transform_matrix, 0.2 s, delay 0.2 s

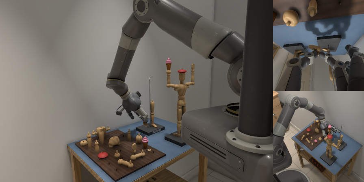R 626 76 111, 12 -58 -81, 99 14 5, 1, tips 0 -14 176, 30 95 176, 0 11 178, -30 106 172. Camera -278 472 454, 91 -36 -19, -37 -93 -3
matrix: -0.083 0.990 0.117 0.626 0.806 0.136 -0.576 0.076 -0.585 0.046 -0.809 0.111; gripper: 0.001; thumb: 0.000 -0.014 0.176; index: 0.030 0.095 0.176; middle: 0.000 0.011 0.178; ring: -0.030 0.106 0.172

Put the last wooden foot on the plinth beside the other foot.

matrix: -0.282 0.924 0.258 0.667 0.759 0.379 -0.529 0.036 -0.587 0.047 -0.808 0.087; gripper: 0.000; thumb: 0.000 -0.004 0.172; middle: 0.000 -0.004 0.171; ring: -0.030 0.107 0.171
